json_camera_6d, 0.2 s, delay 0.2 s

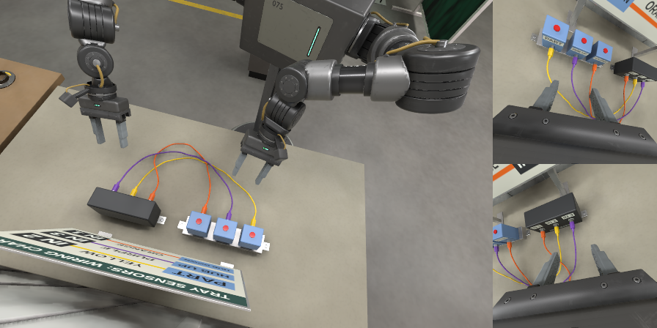R -372 -64 675, -8 87 49, -98 -17 14, 60. L 3 31 677, -43 77 47, -90 -36 -24, 60. Base. Camera 759, 13 -46 -88
{"right": {"position": [-0.372, -0.064, 0.675], "rotation": [-0.205, 0.467, -0.860, -0.976, -0.168, 0.142], "gripper": 0.060}, "left": {"position": [0.003, 0.031, 0.677], "rotation": [0.012, 0.529, -0.848, -0.902, -0.360, -0.238], "gripper": 0.060}, "base": [0.000, 0.000, 0.000]}

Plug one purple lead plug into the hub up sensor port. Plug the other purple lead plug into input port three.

{"right": {"position": [-0.372, -0.066, 0.674], "rotation": [-0.206, 0.471, -0.858, -0.976, -0.166, 0.143], "gripper": 0.060}, "left": {"position": [0.004, 0.030, 0.677], "rotation": [0.011, 0.530, -0.848, -0.903, -0.358, -0.236], "gripper": 0.060}, "base": [0.000, 0.000, 0.000]}
